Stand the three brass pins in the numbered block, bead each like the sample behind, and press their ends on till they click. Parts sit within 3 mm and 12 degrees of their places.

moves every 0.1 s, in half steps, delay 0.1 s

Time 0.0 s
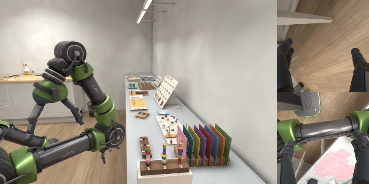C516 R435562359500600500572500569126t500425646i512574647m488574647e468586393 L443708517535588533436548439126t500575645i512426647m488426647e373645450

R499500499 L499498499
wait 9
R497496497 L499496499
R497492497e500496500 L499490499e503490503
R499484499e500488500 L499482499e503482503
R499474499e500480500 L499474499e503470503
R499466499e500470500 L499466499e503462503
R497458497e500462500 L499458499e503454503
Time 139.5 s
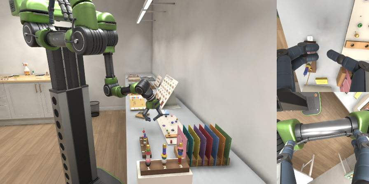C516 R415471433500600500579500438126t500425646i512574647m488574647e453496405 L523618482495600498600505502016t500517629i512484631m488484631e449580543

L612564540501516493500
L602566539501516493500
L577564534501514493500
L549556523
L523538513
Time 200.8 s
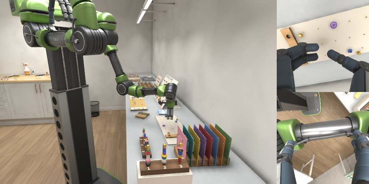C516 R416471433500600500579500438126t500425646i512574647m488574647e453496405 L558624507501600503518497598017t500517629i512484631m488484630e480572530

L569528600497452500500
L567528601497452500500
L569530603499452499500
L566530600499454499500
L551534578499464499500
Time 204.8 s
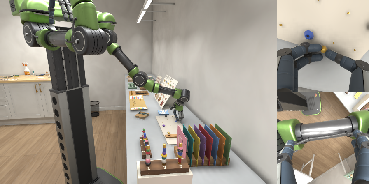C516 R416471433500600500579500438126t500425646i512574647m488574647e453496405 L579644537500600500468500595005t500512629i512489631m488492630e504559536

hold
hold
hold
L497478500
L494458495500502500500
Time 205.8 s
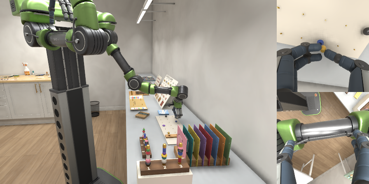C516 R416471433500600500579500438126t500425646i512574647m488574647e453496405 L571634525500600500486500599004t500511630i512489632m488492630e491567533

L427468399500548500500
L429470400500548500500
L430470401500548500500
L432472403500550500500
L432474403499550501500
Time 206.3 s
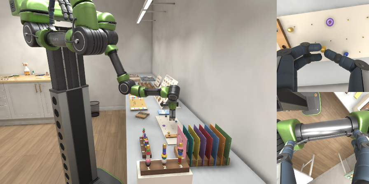C516 R416471433500600500579500438126t500425646i512574647m488574647e453496405 L557627503500600501521499598004t500511630i512489632m488492630e477572529

L433474404499550501500
L433476404499548501500
L433476404500548500500
L433478404500548500500
L432480406500548500500
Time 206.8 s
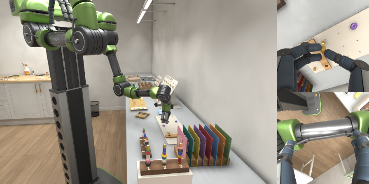C516 R416471433500600500579500438126t500425646i512574647m488574647e453496405 L544623484500600501551499586004t500511630i512489632m488492630e471574526

L433480404497548500500
L433482404497548500500
L433482404499548501500
L432484403499550501500
L432484403500550500500
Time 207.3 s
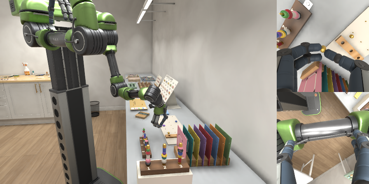C516 R415471433500600500579500438126t500425646i512574647m488574647e453496405 L529619461500600501580500559004t500511630i512489632m488492630e465574520

L430486401500550500500
L429486400500548500500
L427488399499548501500
L430490401499546501500
L442498421497538500500
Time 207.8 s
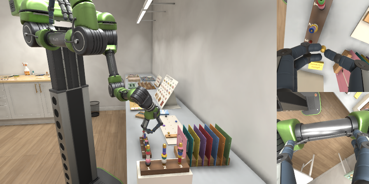C516 R415471433500600500579500438126t500425646i512574647m488574647e453496405 L515616440500600501596500527004t500511630i512489632m488492630e462572512

L458504443497526500500
L476506470497514500500
L489502488
hold
hold
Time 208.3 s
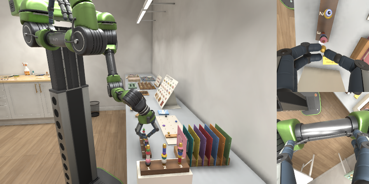C516 R415471433500600500579500438126t500425646i512574647m488574647e453496405 L510617432500600500599500515004t500511630i512489632m488492630e460571509

hold
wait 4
L500498506
hold
hold
hold
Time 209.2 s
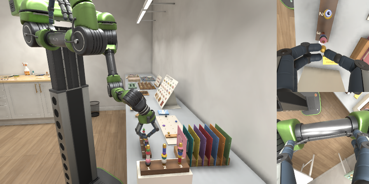C516 R415471433500600500579500438126t500425646i512574647m488574647e453496405 L510617432500600500599500516004t500511630i512489632m488492630e460571510

L499500501
hold
L499500504505502507500
L500504508512502519500
L501506511514500523500
L499510510
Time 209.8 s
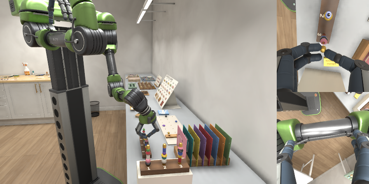C516 R415471433500600500579500438126t500425646i512574647m488574647e453496405 L510618433492600505599507515004t500511630i512489632m488492630e463569507

L499512504503500508500
L497512503
L497512503
L497512503
L499512501
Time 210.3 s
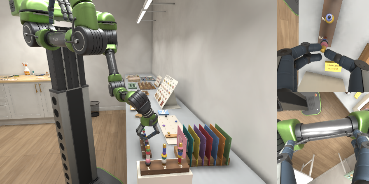C516 R415471433500600500579500438126t500425646i512574647m488574647e453496405 L509620433489599506598510515004t500511630i512489632m488492630e463569506

L499510501
L500508503
hold
hold
hold
L499498501
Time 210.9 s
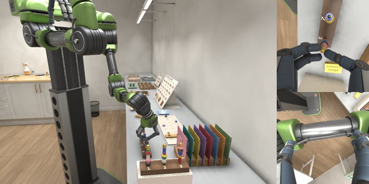C516 R415471433500600500579500438126t500425646i512574647m488574647e453496405 L509622433489599506598510515004t500511629i512489632m488492630e463569507

hold
hold
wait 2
Li500501500
Lt500501500i500499500
L500500503t500502500i500498500m500498500
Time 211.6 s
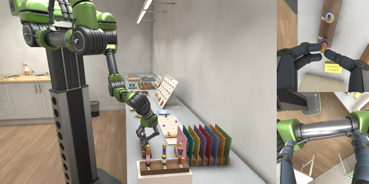C516 R415471433500600500579500438126t500425646i512574647m488574647e453496405 L509622433489599506598510515004t500511630i512488632m488492630e463569506

Lt500504500i500497500m500496500
Lt500505500i500496500m500495500
Lt500509500i500491499m500489500
Lt500508500i500493499
hold
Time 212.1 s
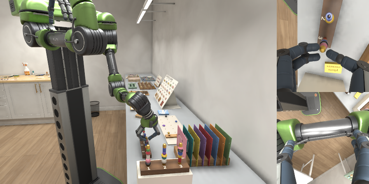C516 R415472433500600500579500438126t500425646i512574647m488574647e453496405 L510622433489599506598510515018t500518630i512482631m488484630e463569506

hold
hold
hold
L496504507492500488500t500506500i500495500m500494500
L494512513486500477500t500514504i500486504m500486504
L492520515488500478500t500518510i500482510m500482510
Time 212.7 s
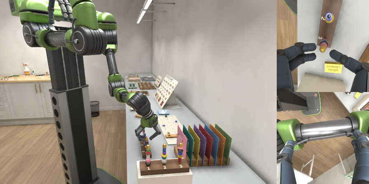C516 R416472433500600500579500438126t500425646i512574647m488574647e453496405 L509622434492600504599507515031t500525630i512477631m488477631e461571509

L496526510t500514510m500485510
L499534504
L501542501
L501546501
L501546501
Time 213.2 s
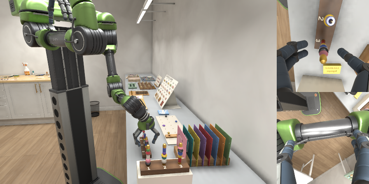C516 R415471433500600500579500438126t500425646i512574647m488574647e453496405 L509628435500600500599500515064t500541640i512460641m488460641e459572512

L497544503
L497542503499500499500
L497536503
L499528501
L499518501
